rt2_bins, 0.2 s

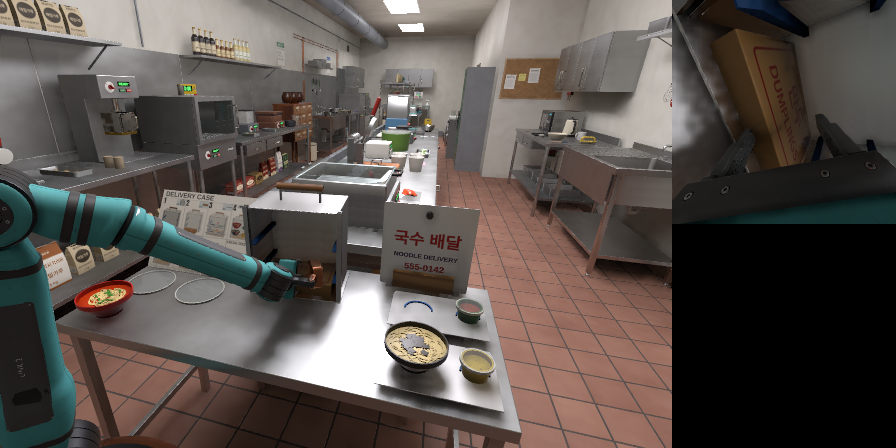R 555 -445 68, 89 -11 -44, 44 -6 90, 85. Base. Camera -412 -630 634, 93 5 -36, 6 -100 1

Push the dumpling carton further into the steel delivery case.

0 125 129 129 128 128 128 58 128 128 128
